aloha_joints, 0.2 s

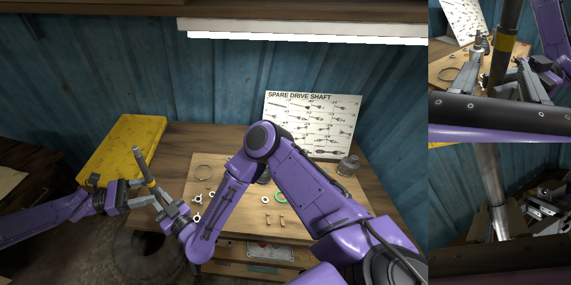R joints 93 8 38 113 -60 114 -80, 492 15 151, 93 36 3, -36 93 -1, 25. L joints 93 34 48 84 55 -74 65, 492 22 191, -16 -99 0, -99 16 0, 56. Torso joints 834. Base. Head -23 45. Camera 124 -32 713, 65 -28 -71, -40 -92 0
[1.624, 0.599, 0.830, 1.462, 0.953, -1.300, 1.127, 0.60, 1.619, 0.145, 0.663, 1.972, -1.044, 1.983, -1.402, 0.26, 0.834, 0.000, 0.000, 0.000, -0.409, 0.785]

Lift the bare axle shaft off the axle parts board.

[1.621, 0.584, 0.836, 1.468, 0.956, -1.276, 1.112, 0.60, 1.616, 0.146, 0.663, 1.972, -1.035, 1.976, -1.399, 0.24, 0.834, 0.000, 0.000, 0.000, -0.407, 0.785]
